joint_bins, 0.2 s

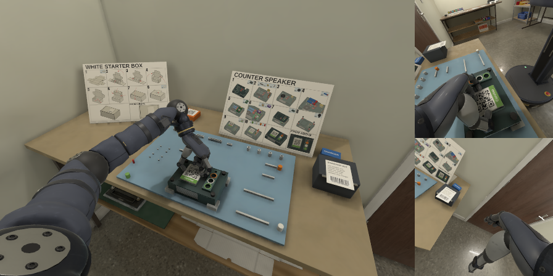R joints -11 130 22 114 104 -52 43, 500 -305 312, 0 0 -100, 100 0 0, 96, tips 15 -12 123, 21 106 124, 4 106 125, -13 107 122, -28 104 102. L joints 50 52 -40 74 103 -103 -55, 476 335 64, -40 -2 -92, -16 99 5, 33, tips 17 -14 109, 16 -79 110, 7 -45 63, -10 -43 56, -22 -42 51. Torso joints 633. Base. Head 33 37. Camera 123 47 559, 67 43 -60, 54 -84 0

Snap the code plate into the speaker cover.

128 128 128 128 128 128 128 255 128 128 128 128 128 128 128 128 128 128 128 128 128 128 128 124 131 131 132 130 133 124 47 128 128 128 128 128 128 128 128 128 128 128 128 128 128 128 128 128 128 128 128 128
